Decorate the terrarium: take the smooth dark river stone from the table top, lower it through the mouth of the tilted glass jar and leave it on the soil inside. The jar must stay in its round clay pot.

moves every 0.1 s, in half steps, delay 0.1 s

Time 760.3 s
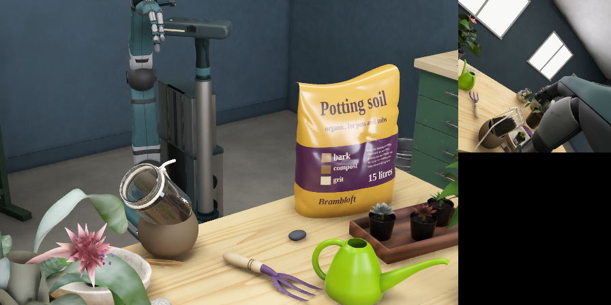C522 R453615730513588454516452413096t515488623i521606624m504606625e430664814

hold
Rm500498500
Ri498500500m500481499
Ri496500500m500456485
Ri495500500m501445462
Rm502459456
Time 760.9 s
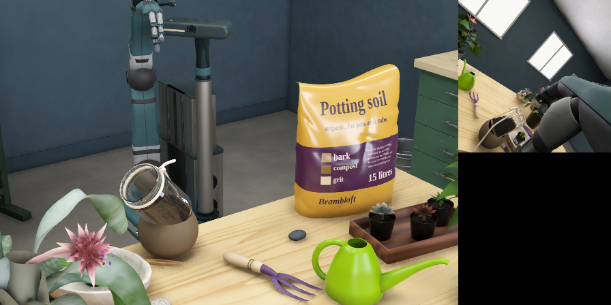C522 R453615730513588454516452413085t515488623i518605624m504572617e430664814

Ri498500500m502483469
hold
Rm500499494
Rt500501500i499499500m500500496
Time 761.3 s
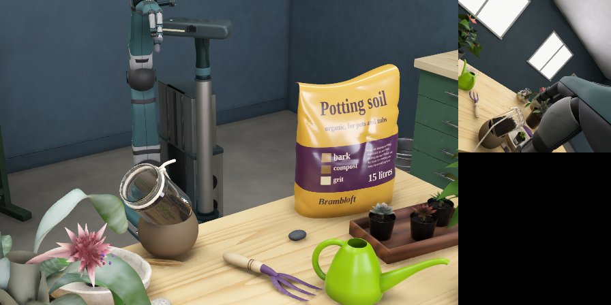C522 R453615730513588454516452413071t515488623i516605624m506544578e430664814

R508502491502496502500t500511501i499489501m500500497
R521504476505490507500t500515501
R538510454510484512500t500515501i500486501
R555520438511478516500t500513500i501487500
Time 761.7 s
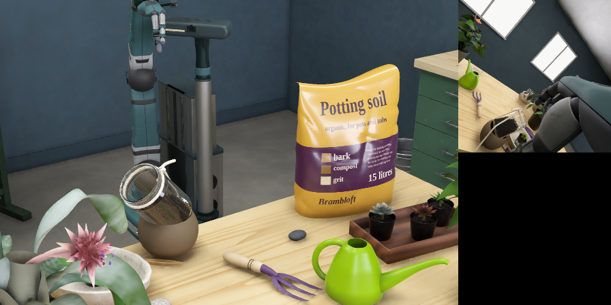C522 R456615727512589456521455413054t515500624i515595625m506544575e431663811

R562528433511476518500t500511500i501487500
R546522454506482513500t500510500m500500499
R522510482t500504500i500497500
Rt500509499i500490499m500500499
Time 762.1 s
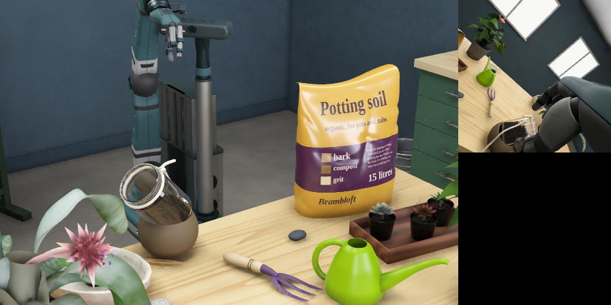C522 R466620716507593463537463415034t515513624i516581625m506544574e435662796

Rt501518497i501480497m500500497
Rt500498500i500502500m500500501
Rm500500501
hold
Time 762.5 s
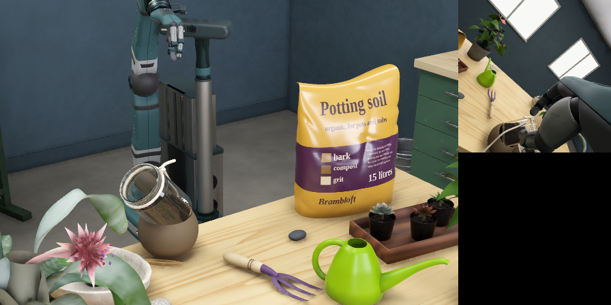C522 R466620716508593463537463415022t516521624i516573625m506544573e435662796

hold
R476502487500508502500
R453506470499516504500
R441516447499520506500
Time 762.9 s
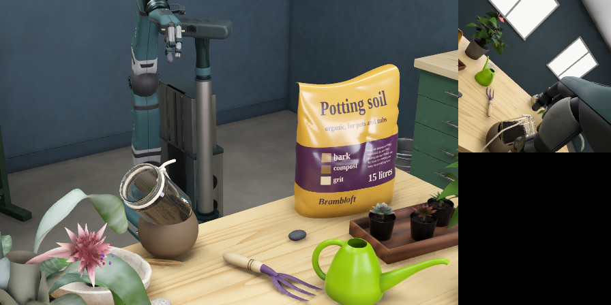C522 R463620715506592462534463414033t515513624i516580625m506544574e434662796

R445528430500516508500
R466542416500508510500
R489552410500500512500
R517558416500492512500
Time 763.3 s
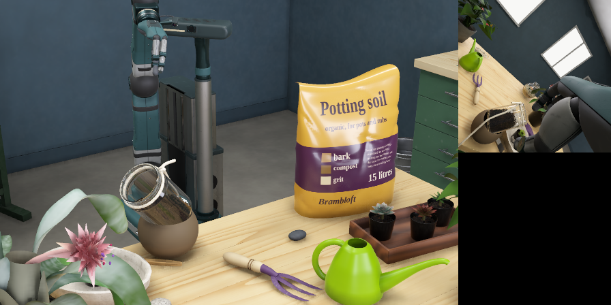C522 R455628698497593463530465411033t515513624i516580625m506544574e435662792

R536562422502486513500
R551562429502484511500
R560562434500482508500
R569562442500482508500
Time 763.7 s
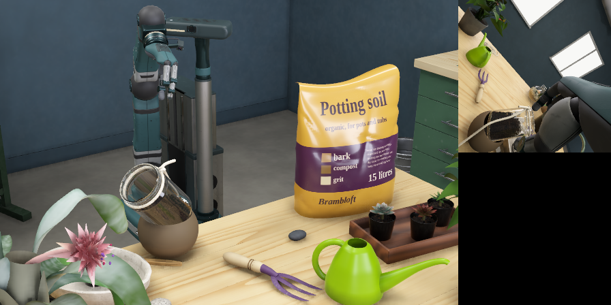C522 R462639684494593463540469414033t515513624i516580625m506544574e436663788

R574562447500482508500
R575562452503482507500
R578564456503482507500
R581562461503482507500
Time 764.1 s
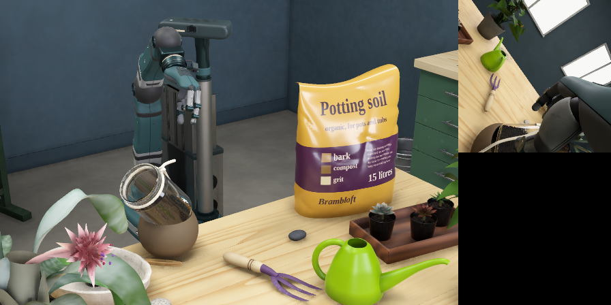C522 R478654672493593464554473420033t515513624i516580625m506544574e440664780

R583562463500482508500
R584564466501482506500
R585564470503482507500
R585564472503482507500
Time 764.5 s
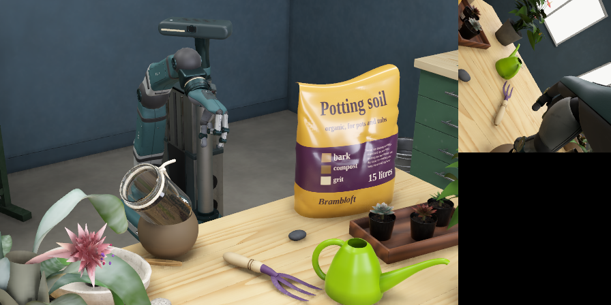C522 R495667665492593465565478427033t515513624i516580625m506544574e445667773

R585566474503484507500
R584568476505484507500
R584568480505484507500
R584570480504484509500
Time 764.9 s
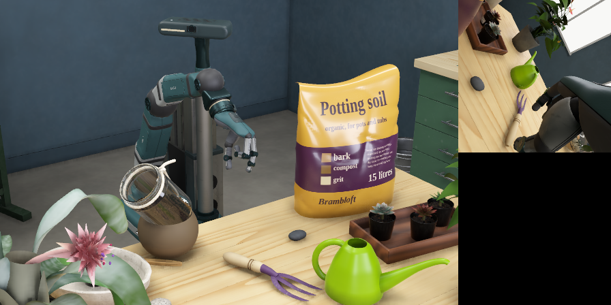C522 R512681660491594467574484435033t515513624i516580625m506544574e453671764

R583570484507486507500
R580572485507486507500
R576572487506486509500
R565566489508488510500
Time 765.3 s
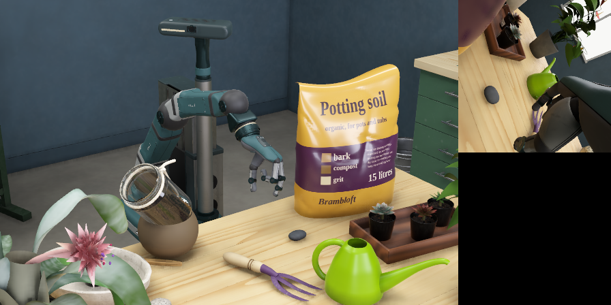C522 R526694657488595470580491441033t515513624i516580625m506544574e460677757

R557558491509490508500
R544546494507494505500
R531534498505496505500
R516520499
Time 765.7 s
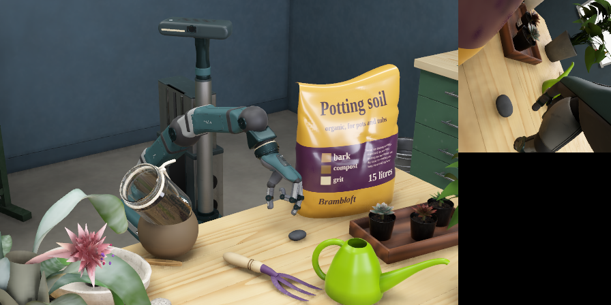C522 R536705655485595474584498446033t515513624i516580625m506544574e469687749

hold
R500498502500500500500
hold
hold
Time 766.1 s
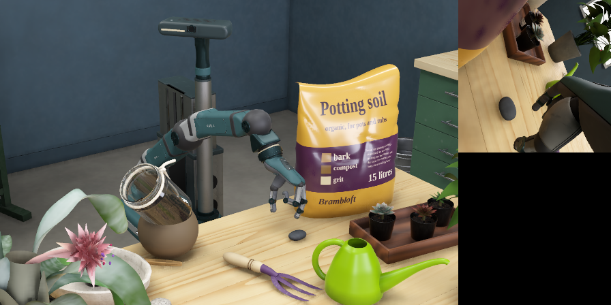C522 R537707655484595475584500446033t515513624i516580625m506544574e471690747

R515512499
R531526496502498498500
R538542493
R533550496
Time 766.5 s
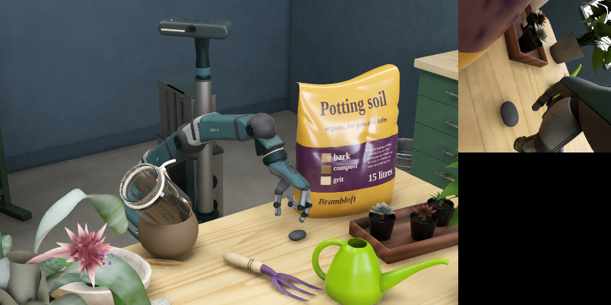C522 R541710654485596476585500447033t515513624i516580625m506544574e473693745

R522548500500498500500
R514542501
R504530499
R502520500
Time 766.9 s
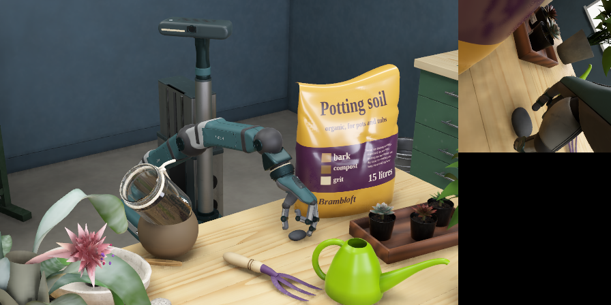C522 R545720654485596476585500448033t515513624i516580625m506544574e474693746

R500512500
hold
hold
R500498502
hold
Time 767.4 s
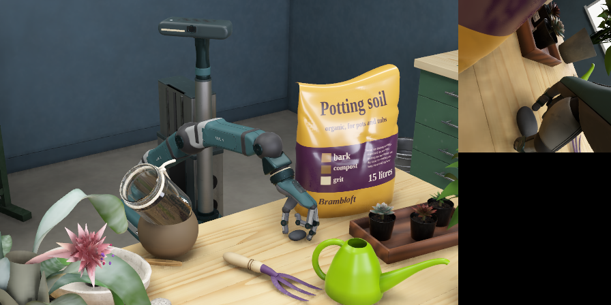C522 R545722654485596476585500448033t515513624i516580625m506544574e474692746

hold
Rt500506500i500495500
hold
Rt500506500
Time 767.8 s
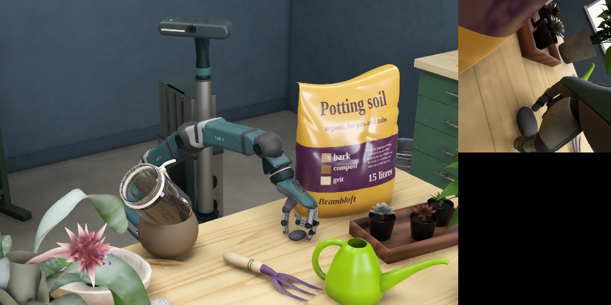C522 R545722654485596476585500448030t515516624i516578625m506544574e474692747

Rt500504500i500496500
Rt500504500i500496500
hold
Rt500504500i500496500
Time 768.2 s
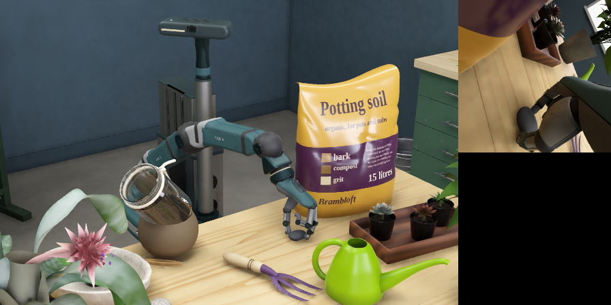C522 R545722654485596476585500448021t515521624i516572625m506544574e474692747

Rt500504500
Rt499500500i500501500
Rt500503499i500497499
Rt500507498i500492498m500500497
Rt501510498i501490498
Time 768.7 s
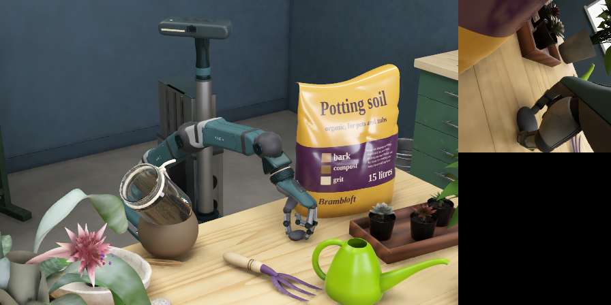C522 R545722654485596476585500448019t515523624i515571625m506544573e474692747

Rm500500497
Rm500500497
Rt501509498m500500497
Rm500500497
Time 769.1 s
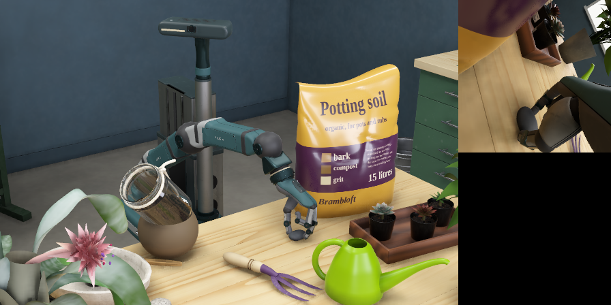C522 R545722654485596476585500448018t515524624i516570625m506544569e474692747

Rm500500497
hold
R500496500i501491498m500500497
R500490500e500490500
R500484500e500480500
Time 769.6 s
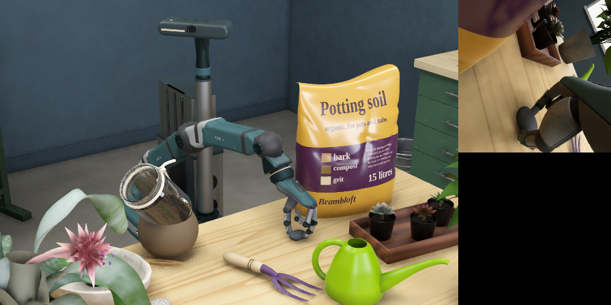C522 R545721654485596476585500448017t515525624i516570625m506544565e474692747

R500476500t501509499m500501498e500472502
R500472500t500501501i500500501m500501499e500470500
R500462500t499500500i499500501m500501500e500462500
R500456502t499498501i499503502m500499511e500456500
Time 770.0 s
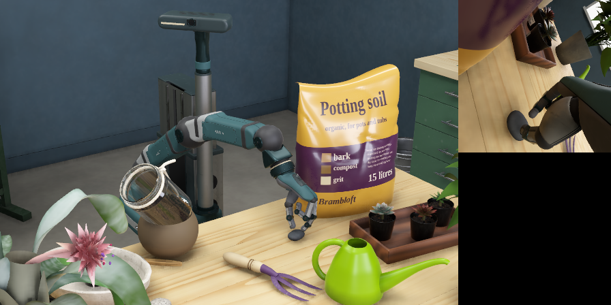C522 R545716654485596476585500448007t516532623i516563624m506545563e474687747

R500510500t499501501i499500501e497484505
Ri499499501e500530500
Rt500503501i500496501e503538496
Rt500504500i500496500e503526496
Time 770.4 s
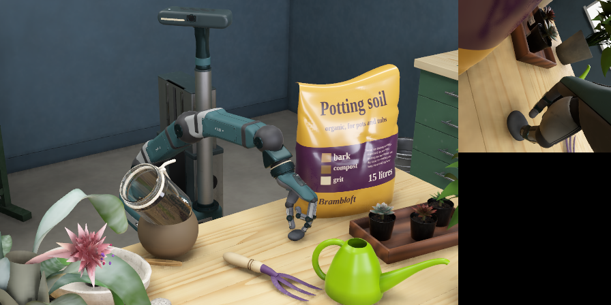C522 R546717654485596476585500448006t515532624i515564625m506544574e473683747

Rt500504500i501494500e503526495
Rt500504500i501493500
Rt500504500
Rt500504500i501493500
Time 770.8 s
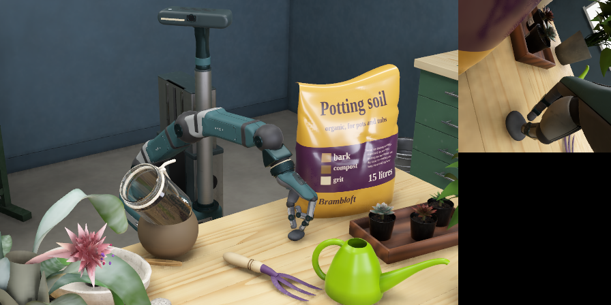C522 R545716654485596476585500448000t515537624i516557626m506544574e473683747

Rt499500500i500497500
Rt500485500i499516500
Rt500475500i499526500
Rt500478500
